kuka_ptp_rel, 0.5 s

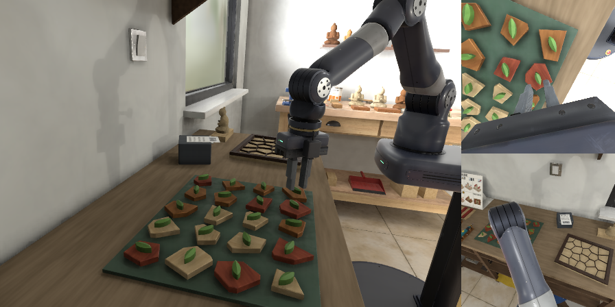R joints -49 57 62 0 61 101, 433 429 80, 0 0 -100, -79 -62 0, 24. Torso joints 535. Base. Camera 430 1073 344, 24 -92 -30, -96 -27 5

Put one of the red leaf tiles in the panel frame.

PTP_REL {A1 -0.08, A2 3.87, A3 0.15, A4 -0.01, A5 -3.99, A6 -0.81}
